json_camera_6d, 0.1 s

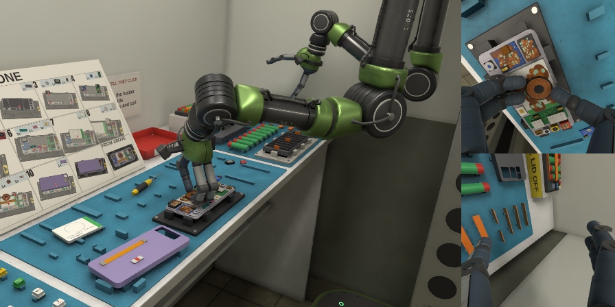R 181 -262 1434, -69 43 58, -51 -86 3, 126, tips 0 -75 146, 12 74 147, -12 74 147. L -78 91 868, -7 93 35, -51 -33 79, 30, tips 0 24 129, 12 -23 131, -12 -23 130. Base. Camera 425, 6 -93 -35
{"right": {"position": [0.181, -0.262, 1.434], "rotation": [-0.518, 0.273, -0.811, -0.506, -0.862, 0.033], "gripper": 0.126, "thumb": [0.000, -0.075, 0.146], "index": [0.012, 0.074, 0.147], "middle": [-0.012, 0.074, 0.147]}, "left": {"position": [-0.078, 0.091, 0.868], "rotation": [-0.855, 0.129, -0.502, -0.514, -0.333, 0.790], "gripper": 0.030, "thumb": [0.000, 0.024, 0.129], "index": [0.012, -0.023, 0.131], "middle": [-0.012, -0.023, 0.130]}, "base": [0.000, 0.000, 0.000]}

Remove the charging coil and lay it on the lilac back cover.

{"right": {"position": [0.181, -0.262, 1.434], "rotation": [-0.518, 0.273, -0.811, -0.506, -0.862, 0.033], "gripper": 0.126, "thumb": [0.000, -0.076, 0.146], "index": [0.012, 0.074, 0.147], "middle": [-0.012, 0.074, 0.147]}, "left": {"position": [-0.078, 0.092, 0.868], "rotation": [-0.855, 0.129, -0.503, -0.515, -0.331, 0.791], "gripper": 0.009, "thumb": [0.000, 0.020, 0.129], "index": [0.012, -0.018, 0.131], "middle": [-0.012, -0.017, 0.130]}, "base": [0.000, 0.000, 0.000]}
